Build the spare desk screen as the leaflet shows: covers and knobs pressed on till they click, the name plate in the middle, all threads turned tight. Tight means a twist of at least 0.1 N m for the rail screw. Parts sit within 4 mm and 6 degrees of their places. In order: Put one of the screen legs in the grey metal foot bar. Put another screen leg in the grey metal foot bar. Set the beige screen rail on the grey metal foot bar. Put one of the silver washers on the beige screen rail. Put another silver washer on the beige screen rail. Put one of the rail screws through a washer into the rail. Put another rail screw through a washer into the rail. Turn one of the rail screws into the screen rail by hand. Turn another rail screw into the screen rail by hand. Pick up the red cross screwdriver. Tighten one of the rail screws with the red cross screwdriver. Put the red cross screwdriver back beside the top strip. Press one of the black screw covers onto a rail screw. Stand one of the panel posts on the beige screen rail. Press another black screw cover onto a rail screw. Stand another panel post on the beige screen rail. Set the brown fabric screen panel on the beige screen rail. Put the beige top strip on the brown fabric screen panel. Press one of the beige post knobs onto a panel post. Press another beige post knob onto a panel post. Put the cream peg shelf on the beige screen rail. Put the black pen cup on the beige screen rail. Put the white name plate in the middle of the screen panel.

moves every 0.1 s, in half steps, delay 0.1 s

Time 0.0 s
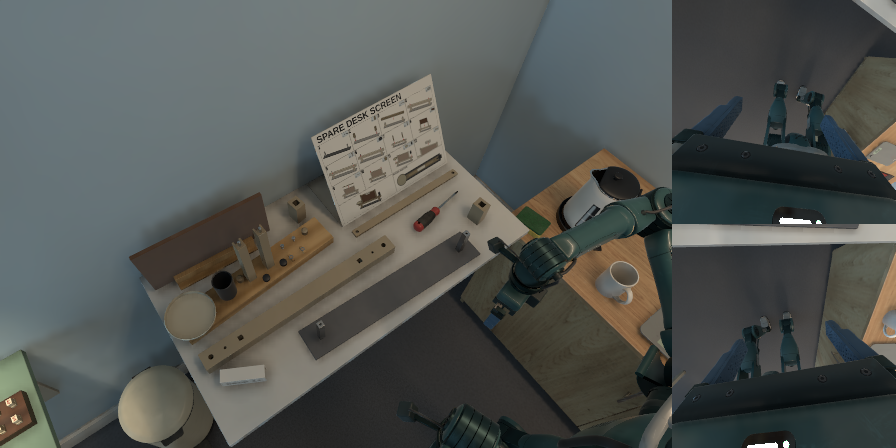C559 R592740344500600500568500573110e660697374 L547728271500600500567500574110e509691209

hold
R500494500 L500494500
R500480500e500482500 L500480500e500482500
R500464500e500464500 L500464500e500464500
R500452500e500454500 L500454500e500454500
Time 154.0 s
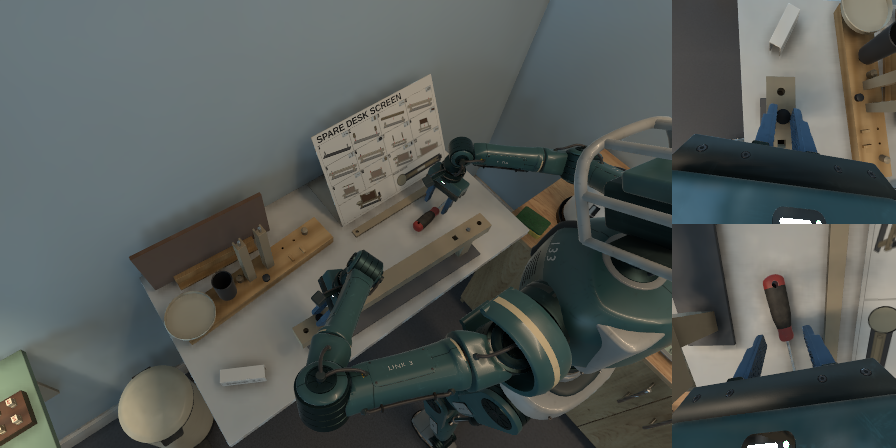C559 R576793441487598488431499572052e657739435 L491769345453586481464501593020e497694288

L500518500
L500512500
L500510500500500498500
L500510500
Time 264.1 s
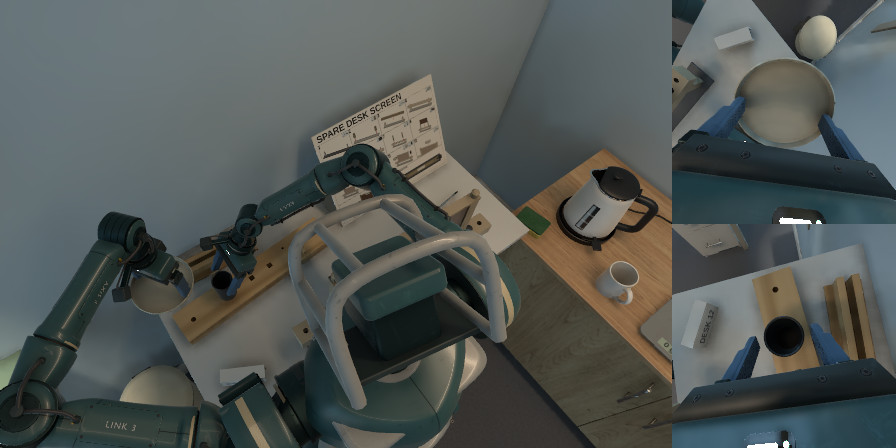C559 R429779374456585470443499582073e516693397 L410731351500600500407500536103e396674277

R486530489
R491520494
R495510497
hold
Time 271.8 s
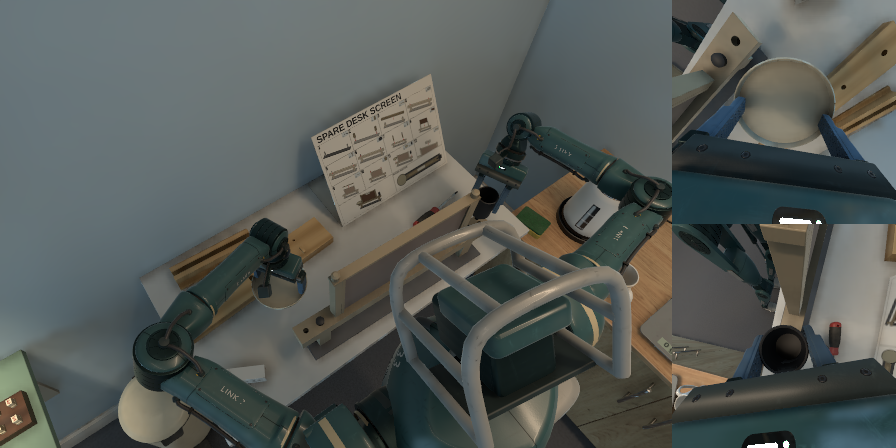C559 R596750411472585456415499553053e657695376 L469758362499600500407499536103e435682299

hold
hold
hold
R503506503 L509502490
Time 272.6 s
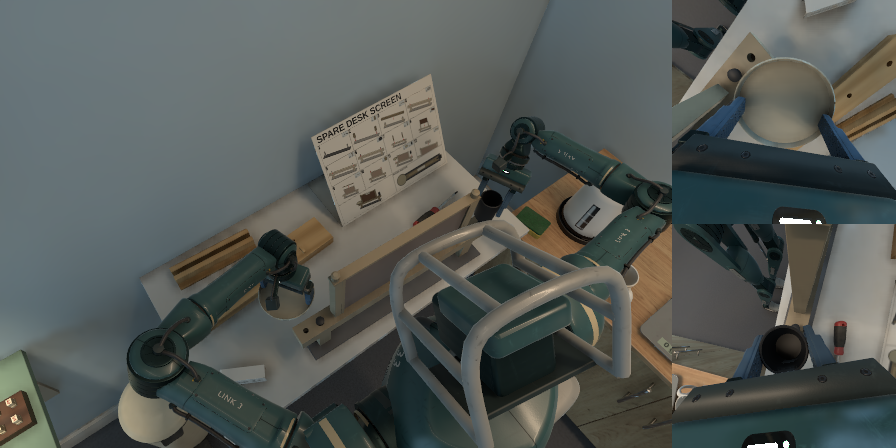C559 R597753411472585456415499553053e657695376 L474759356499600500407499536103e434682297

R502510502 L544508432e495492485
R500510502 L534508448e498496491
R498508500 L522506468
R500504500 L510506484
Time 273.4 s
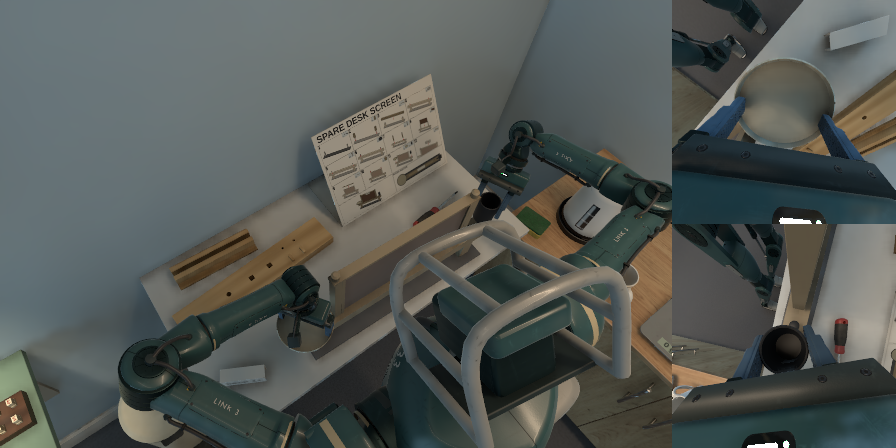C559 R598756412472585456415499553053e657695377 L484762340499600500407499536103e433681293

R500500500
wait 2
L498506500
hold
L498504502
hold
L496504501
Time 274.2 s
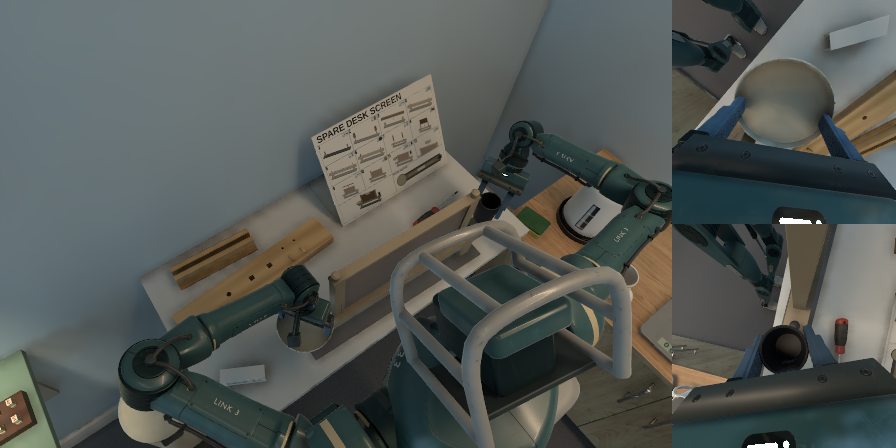C559 R598756412472585456415499553053e657695377 L484762340499600500407500536103e432681293

L496504499
L498504498
L503502497
L505502497
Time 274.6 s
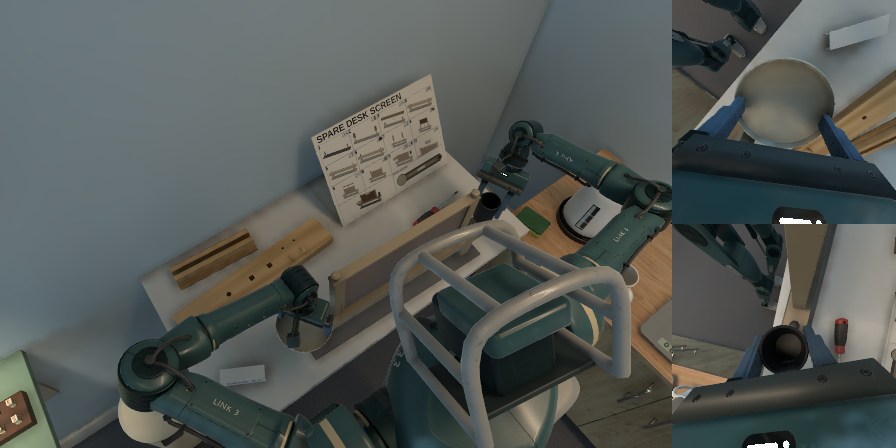C559 R598756412472585456415499553053e657695377 L484763340499600500407499536103e432681293

L506502499
L504502501
L502502502
L498502502
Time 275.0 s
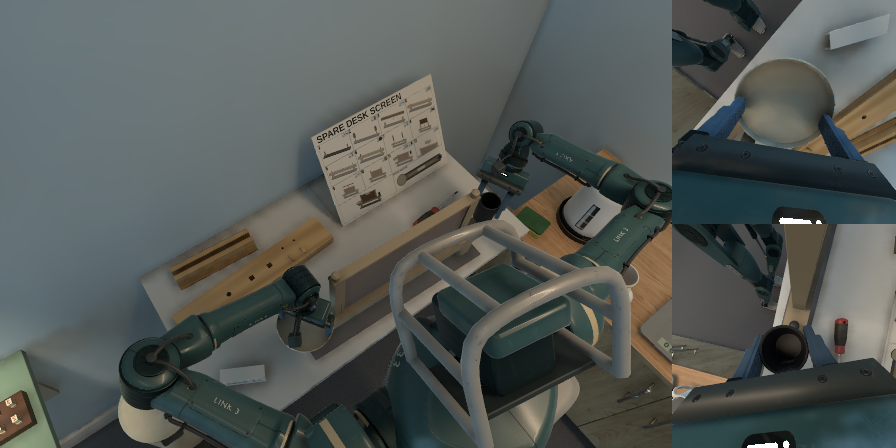C559 R598756412472585456415499553053e657695377 L484763341499600500407499536103e433681293

L496500501
L497498497
L497498495
L501500494
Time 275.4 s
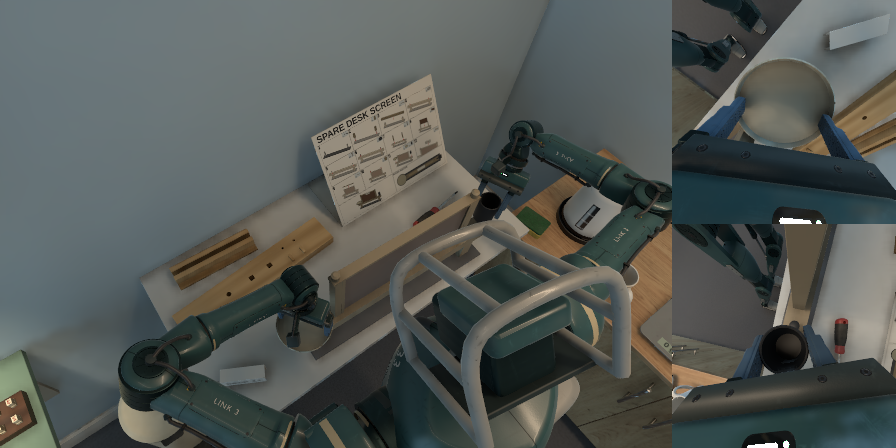C559 R598756412472585456415499553053e657695377 L484763340499600500407499536103e432682293

L503500495
L505500497
L506500499
L504500499
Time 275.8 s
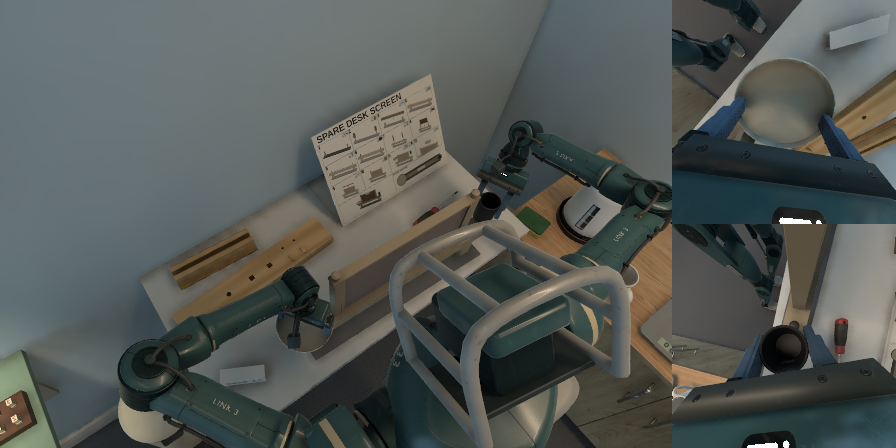C559 R598756412472585456415499553053e657695377 L484763340499600501407499536103e432681293

L500500498
L498502498
hold
hold
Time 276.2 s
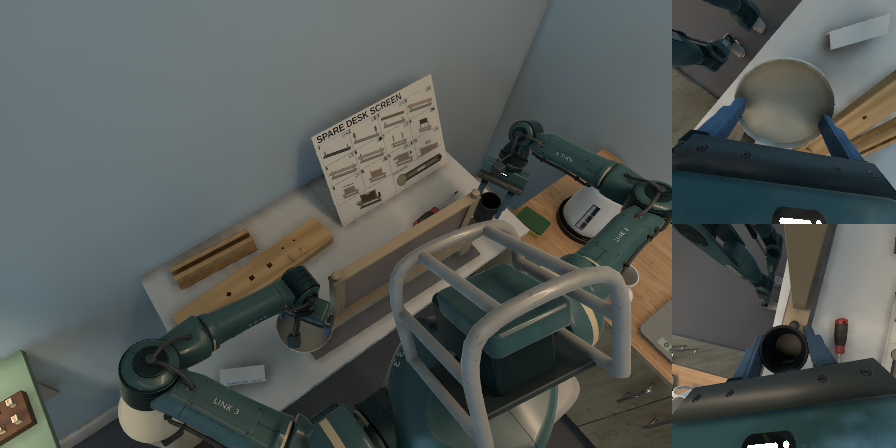C559 R598756412472585456415499553053e657695377 L484763340499600501407499536103e432682293

hold
R500510500 L500512500
R500520498 L500522500
R500522498 L500522500
R500516500 L502516500
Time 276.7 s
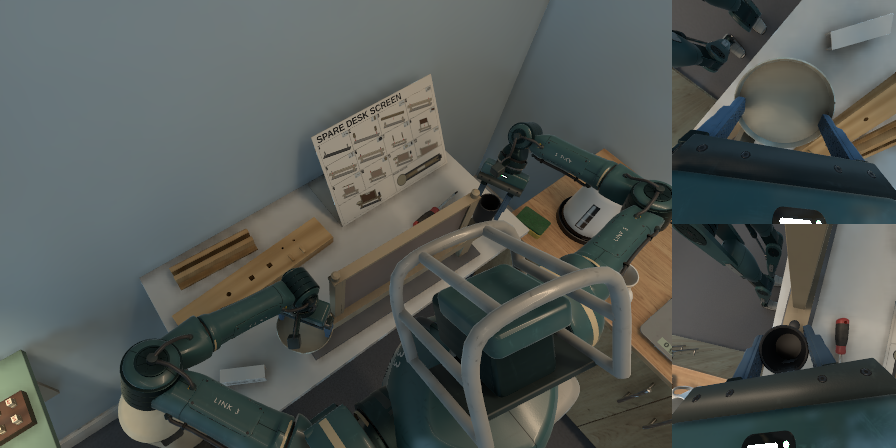C559 R598758412472585456415499553053e656696377 L484766340499600500407499536103e432683293

R500508500 L502508498
L500502498
L500502498
R500500500
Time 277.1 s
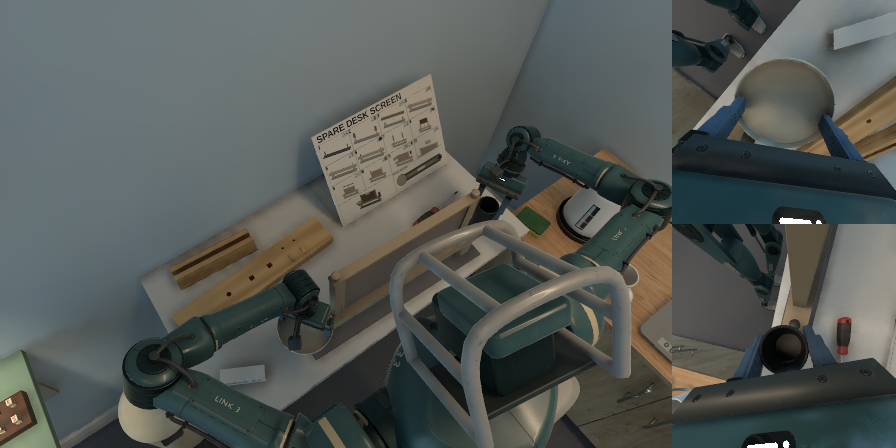C559 R598760412472585456415499553053e656696377 L484768341499600500407499536103e432684294

R500500500500500500519 L500502498498500500490
L500502498498500500490
L500502500500500500490
L500500502500500500497
hold
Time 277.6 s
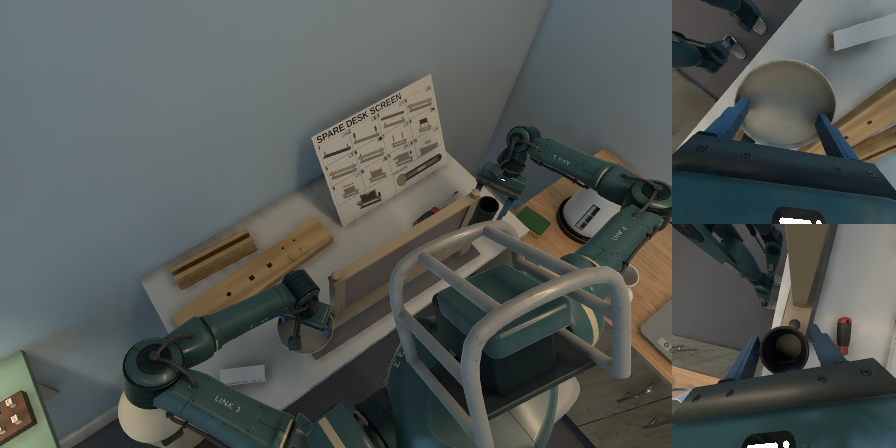C559 R598760412472585456415499553072e656696377 L484768340499600500407499536090e432684294

hold
R500498502 L500498500
R503488507 L500486500
R508476512 L496474499500498500500
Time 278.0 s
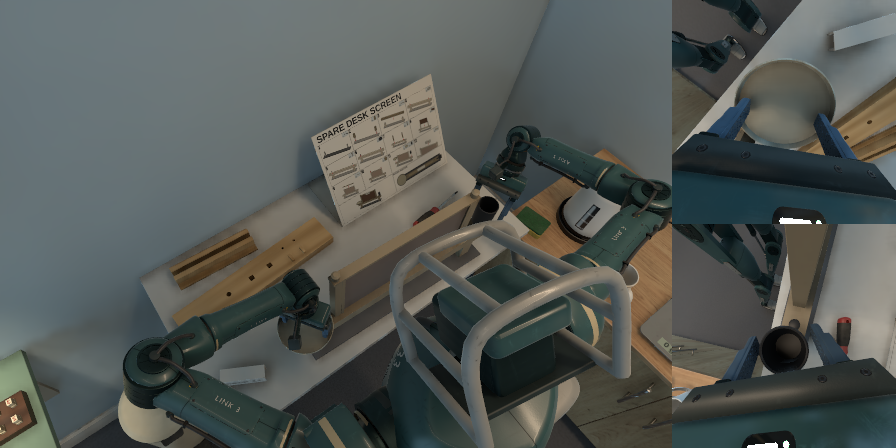C559 R598759413472585456415499553072e656695377 L484767340499600499407500536090e432684294

R516456522 L482462490498484498500
R520444529 L464458479495466495462
R515450524 L442468468490448491500e479488430
R511466517 L428480463488436491500e479496419
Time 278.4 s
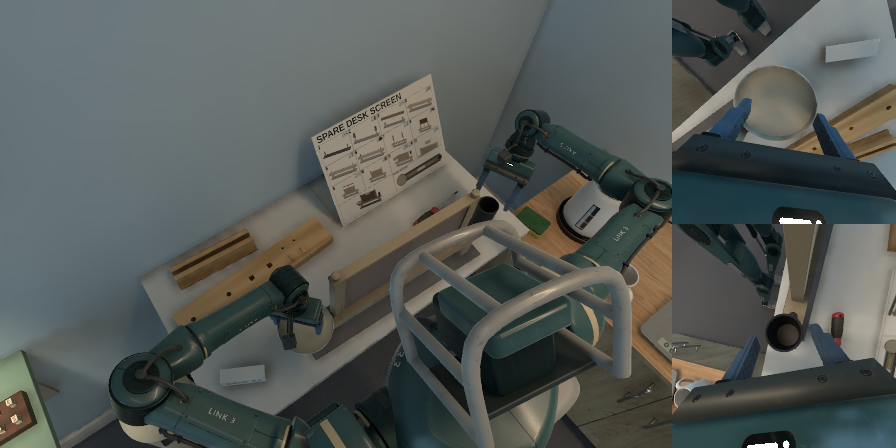C559 R602749418471585456415499553072e656694378 L476759336504600496401504513078e429681283

R504484509 L423490460486432491500e481506414
L423498460486432489500e486512417
L428510465486430489500
L438524467486430491500
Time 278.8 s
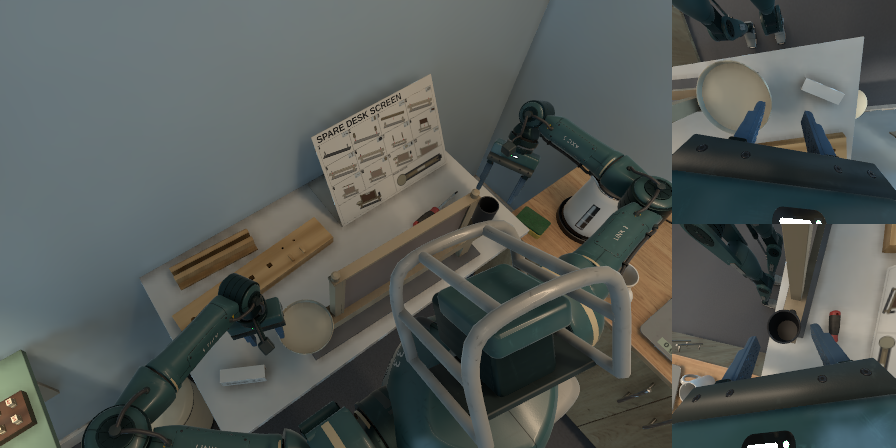C559 R602747419472585456415499553072e655694378 L462758329514599491406510468052e426682269

L449540472486432491500
R500500500 L458554478486432489500
L463566481486432489500
L467574484486432491500
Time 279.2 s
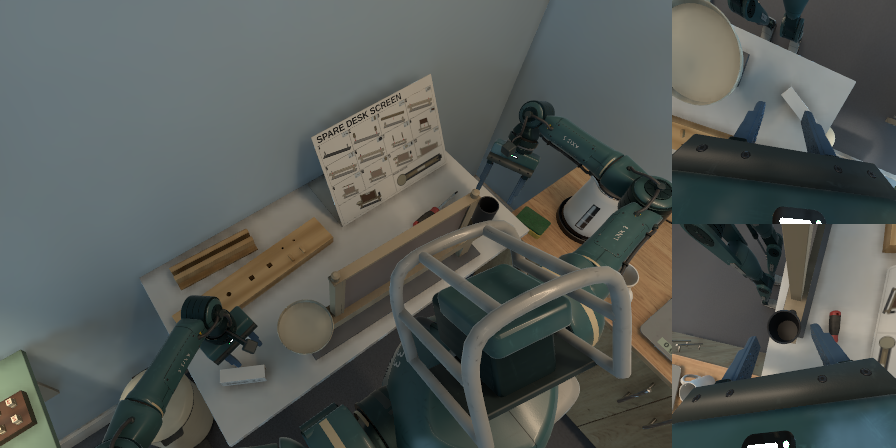C559 R602747419472585456415499553072e655694378 L450770323528596492441511420052e425690258

L470578487486430491500e499524494
L472580489486430491500
L476578490488436491500
L478570489490442491500e502542490
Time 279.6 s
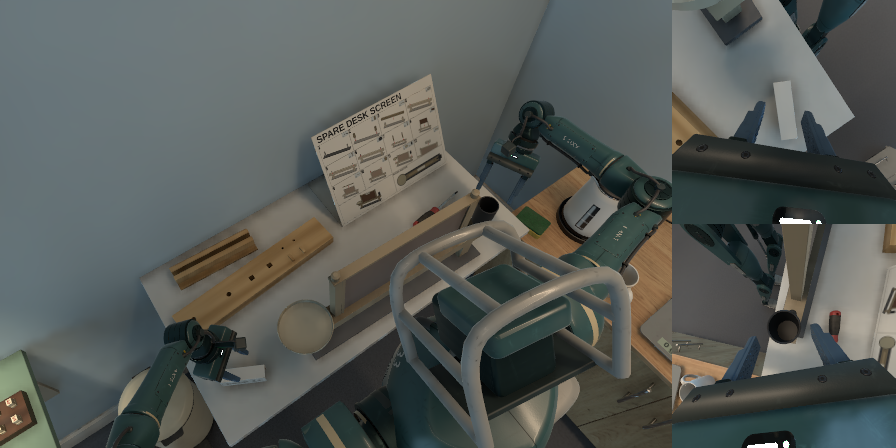C559 R602747419472585456415499553072e655694378 L444787320538593499488503401052e425696257

L481550492493456494500
L489532495497472497500
L494514501498488498500
hold
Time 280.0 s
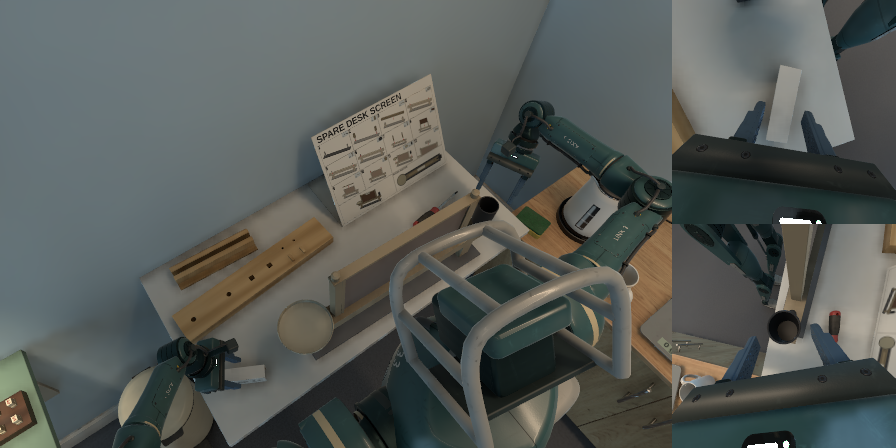C559 R602747419472585456415499553072e655694378 L442795319541591504512499401052e425701256

L500500500
hold
hold
L504506501
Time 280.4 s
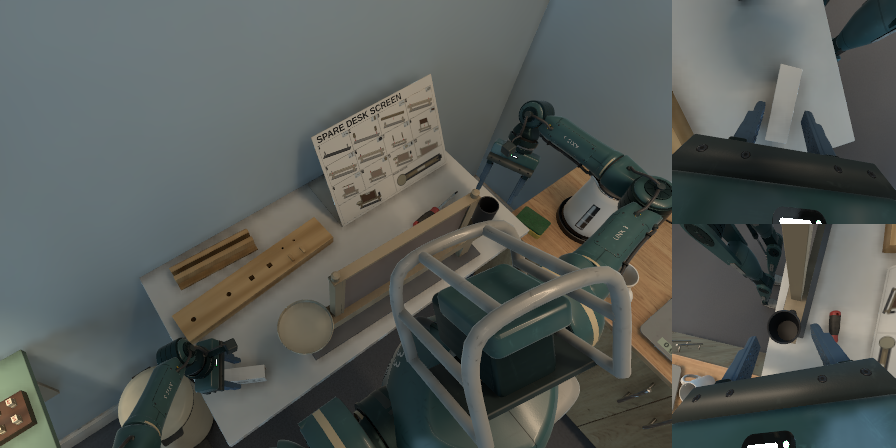C559 R602747419472585456415499553072e655694378 L442795319541591504512499401052e425701256

L508516502
L514530503
L516538504500500502500
L514532503
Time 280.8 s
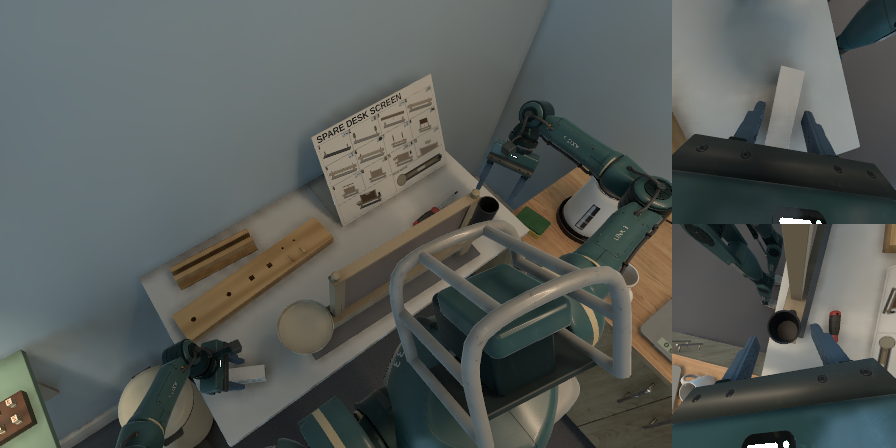C559 R602747419472585456415499553072e655694378 L444800319540591504512499401052e425703259

L510520500
L504510499
hold
hold
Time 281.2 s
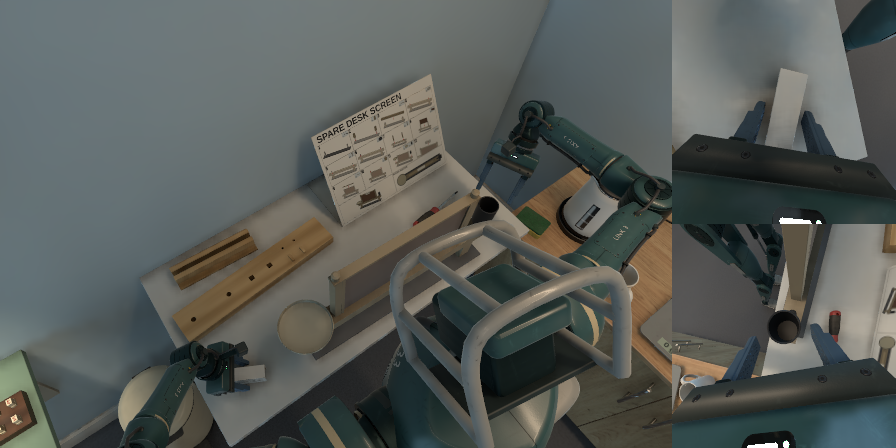C559 R602747419472585456415499553072e655694378 L446803319540592504512499401052e425704260

L500500500500500500460
L500500500500500500460
L500500500500500500460
L500500500500500500462
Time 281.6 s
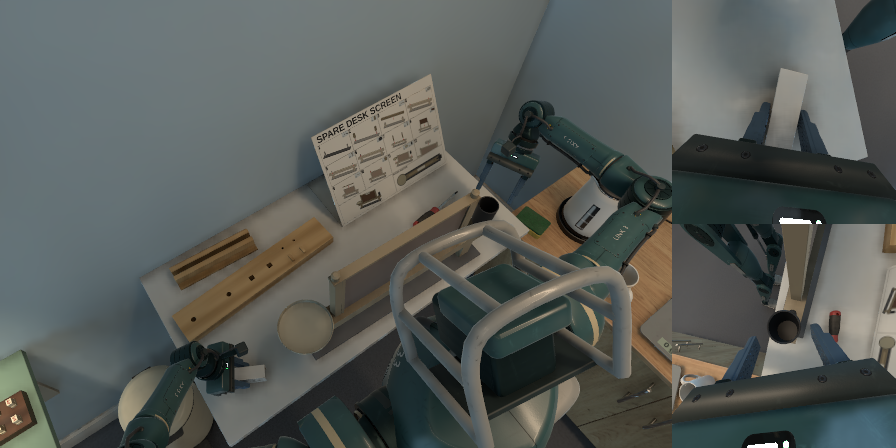C559 R602747419472585456415499553072e655694378 L445803319540592504512499401032e425704260

hold
hold
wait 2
R500486500 L500484500
R500470500 L501466504
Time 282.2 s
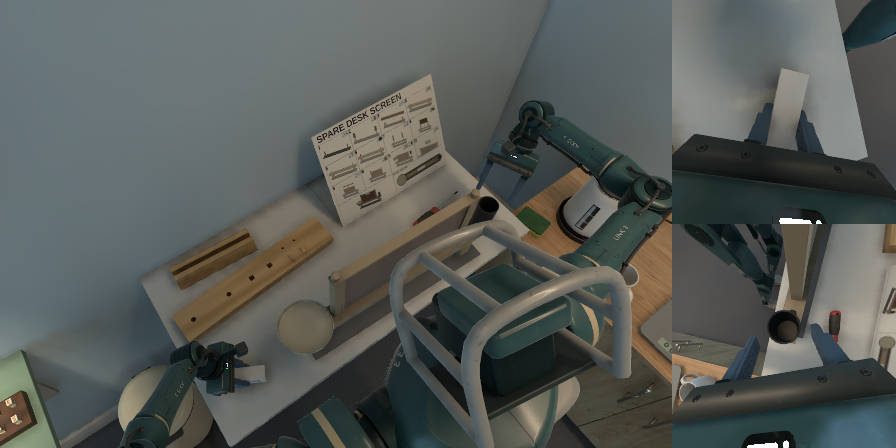C559 R602747419472585456415499553072e655694378 L446803319540592504511499401032e425704260

R500464500 L504448530500496500500
R500468498 L506436557500494500500
R500480500 L509432578500492500500
L509434586500490500500
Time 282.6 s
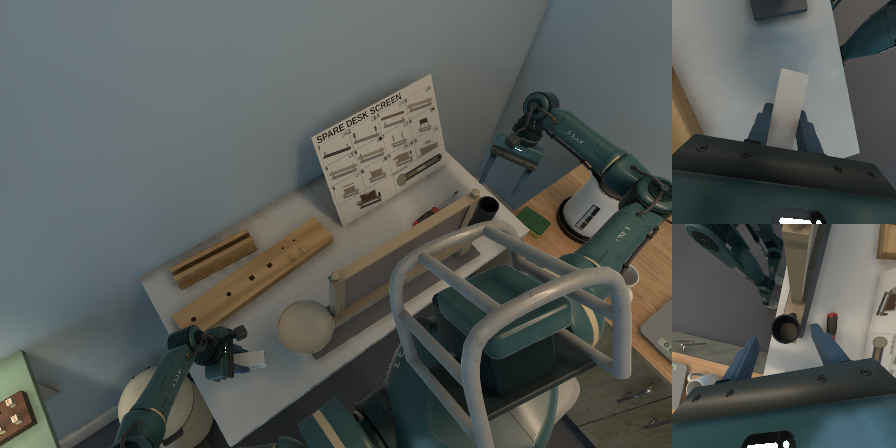C559 R602740419472585456415499553072e655693378 L447790330539592506516499401032e425699263

L510434592500490500500
L510436590500490500500e504474564
L510434592500490500500e509474568
L510434592500490500500e513476569
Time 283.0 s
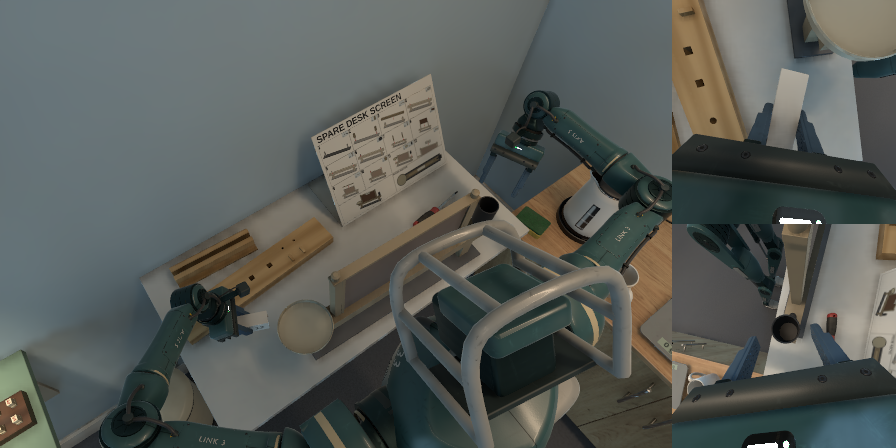C559 R602740419472585456415499553072e655693378 L449775350539592508523499403032e426694276

L510434592500490500500e516478563
L513434589502490500500e520476566
L521432587502490500500
L531430581500488500500
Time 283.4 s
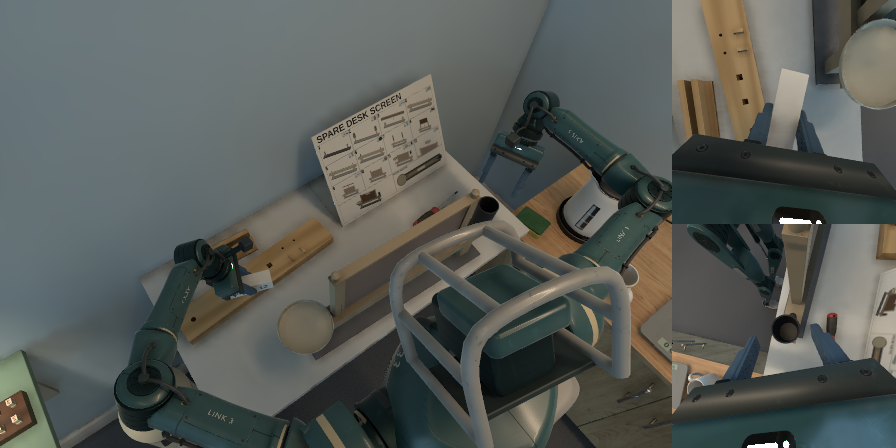C559 R602740419472585456415499553072e655694378 L452761369538592512530499405032e430689291

L543428573500488500500
L555428564500490500500
L568430552502490500500
L576430544502490498500
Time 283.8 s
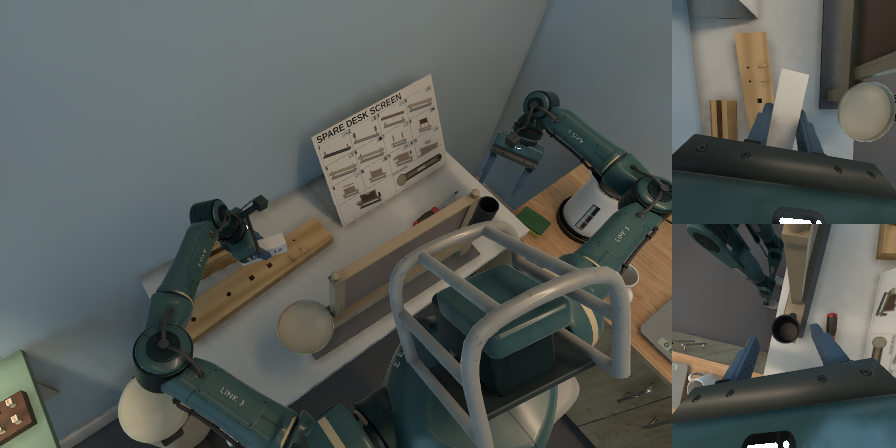C559 R602740419472585456415499553072e655694378 L463745383536592515538500408032e437682301

L582434535500490498500
L585434532500490500500
L586434530500490500500
L588434530500490500500
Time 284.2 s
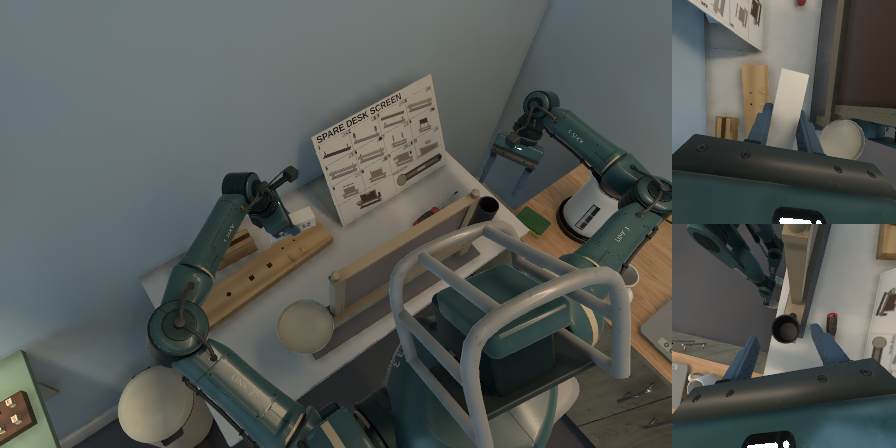C559 R602740419472585456415499553072e655694378 L482731391535592518545500411032e444673308

L586436530500490500500
L584436529500490498500
L582436529500490498500
L576442527500490500500
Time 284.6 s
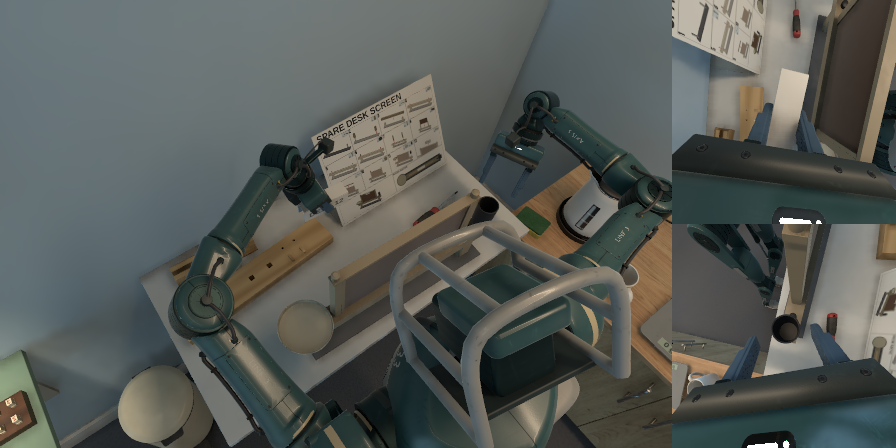C559 R602740419472585456415499553072e655694378 L498719396535592520551500414032e452667314

L557458521
L534474512502496500500
L515486505
hold
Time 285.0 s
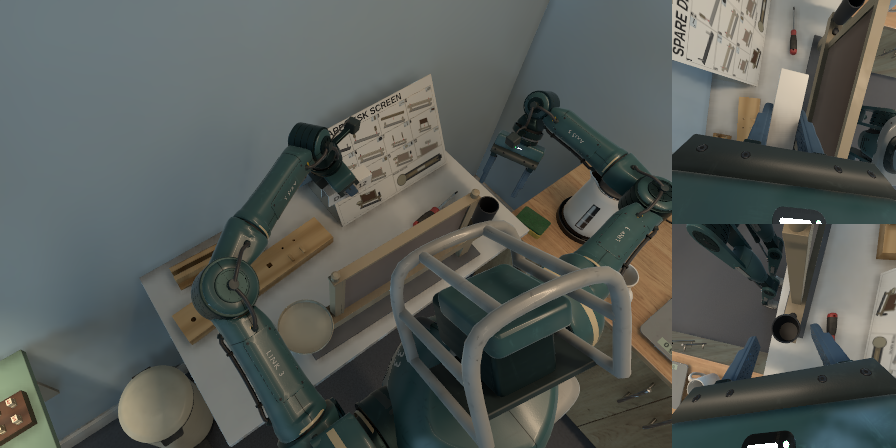C559 R602740419472585456415499553072e655694378 L508711400533592522555500417032e461662319

hold
hold
B497498500
B486494500
B472489500
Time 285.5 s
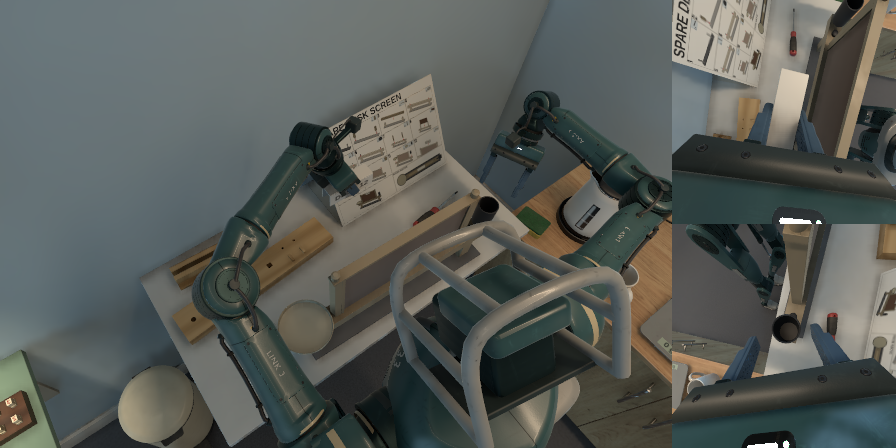C559 R603740418472585456415499553072e657694377 L510711400533592522555500417032e463661317

B459483500
B451479500
B447477500
B449478500
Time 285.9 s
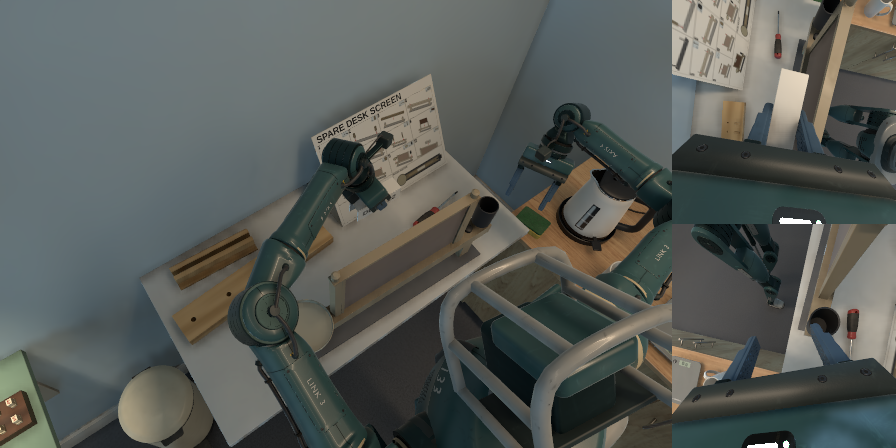C559 R622740406472585456415499553072e675694365 L529710387533592522555501417032e481661306

B455481500
B466486500
B479491500
hold
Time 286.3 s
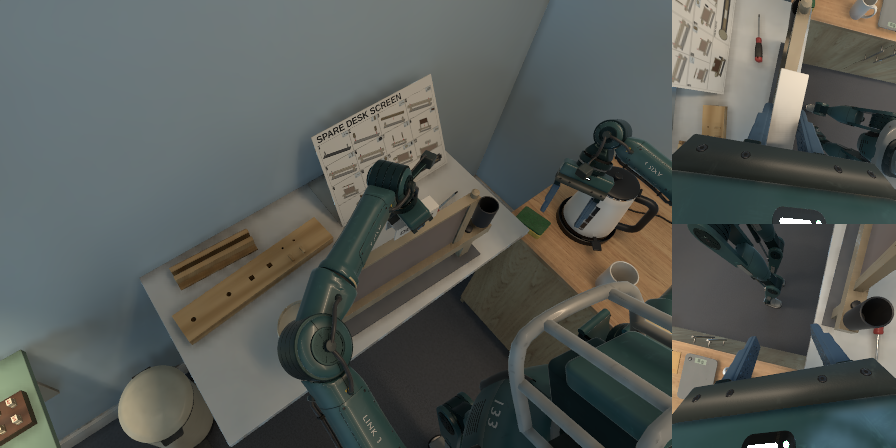C559 R637740396471585456415498553072e690694356 L543710378533592523555501417032e496661297

hold
hold
hold
hold
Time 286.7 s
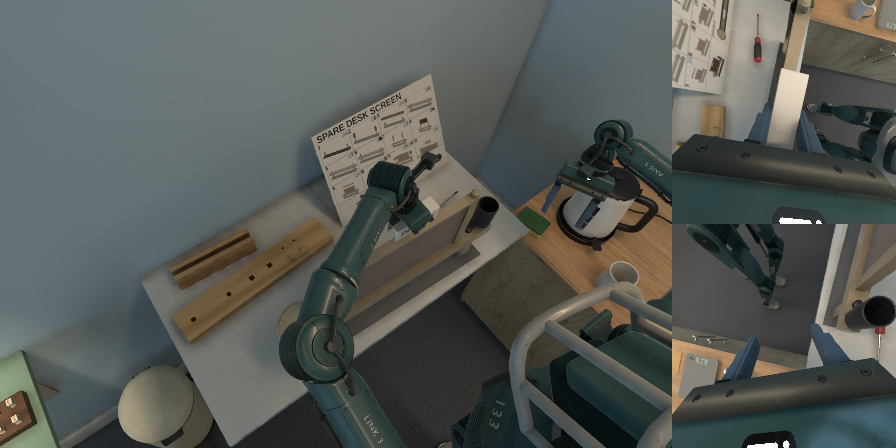C559 R636740397472585456415499553072e689694356 L542710378533592522555500417032e495661297

hold
hold
L498514500
L498528500
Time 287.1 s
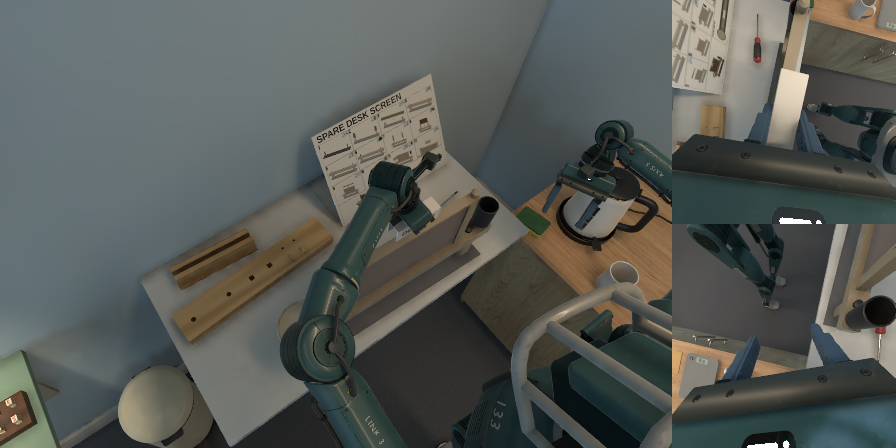C559 R636740397472585456415499553072e689694356 L543711378533592522555501417032e495662297

L498536500
L498534502
L498522500
hold
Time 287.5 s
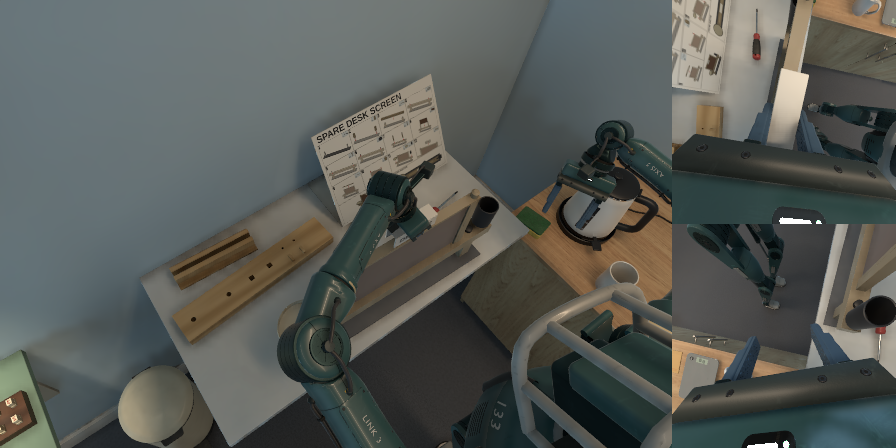C559 R636740397472585456415499553072e690694356 L542718378533592522555500417032e494664297

hold
hold
L500506502
L500514502
L502518500
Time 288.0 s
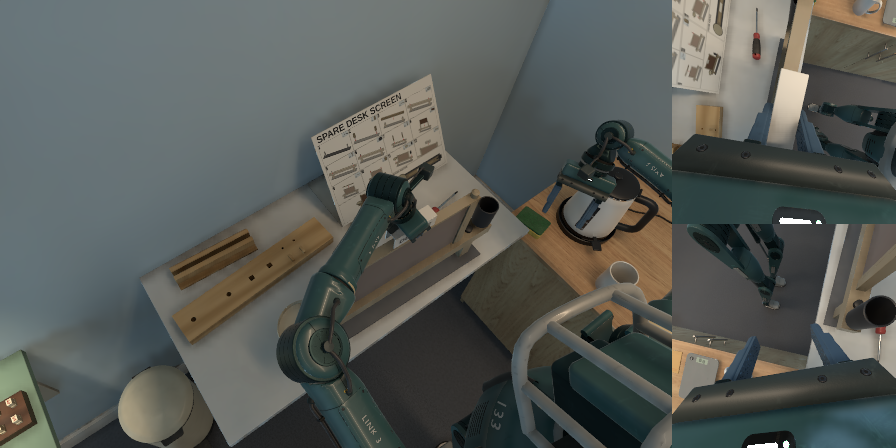C559 R636740397472585456415499553072e690694356 L542719378533592522555501417032e494665298

L502516500500502500500
L500512500
L500510500
L500510500
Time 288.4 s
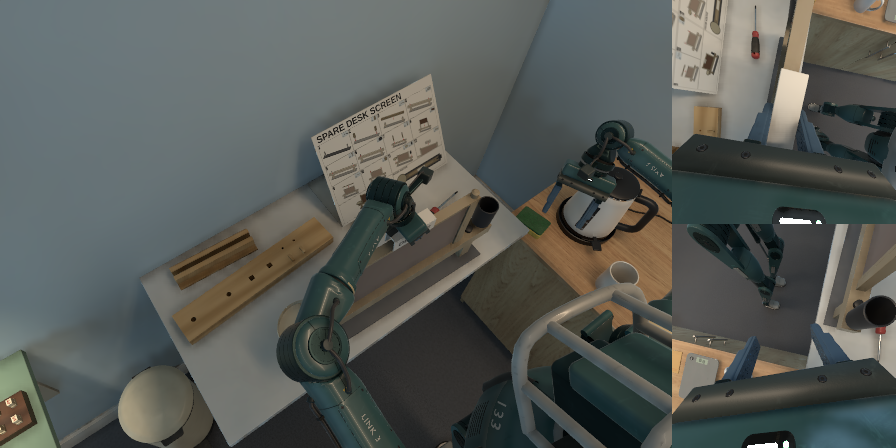C559 R636740397472585456415499553072e690694356 L542722379533592522554500416032e494666298

L500510500
hold
hold
hold
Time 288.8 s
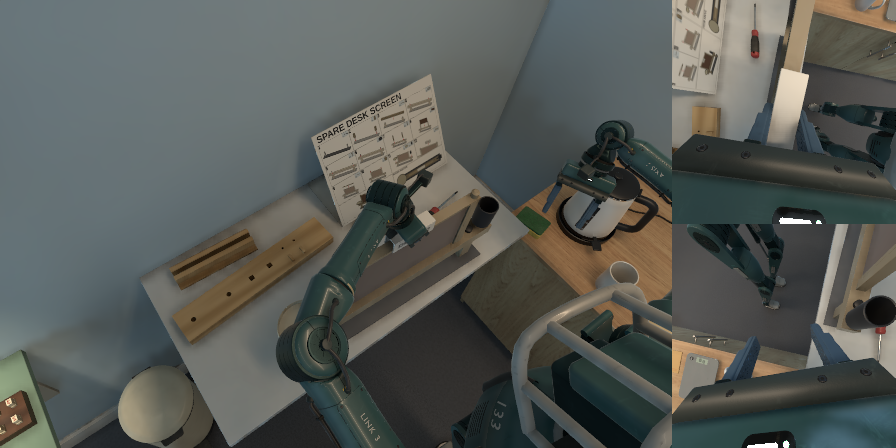C559 R636740397472585456415499553072e690694356 L542724378533592522554501416032e493667298

L500508500
L500520500
L500532500
L500534500
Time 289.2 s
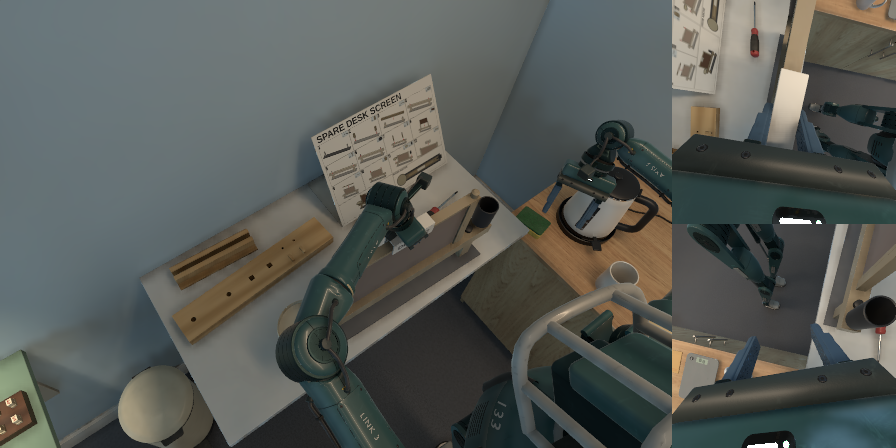C559 R636740397472585456415499553072e690694356 L542728379533592522554501416032e493668299

L500528500
L500516500
L500506500
L500502500
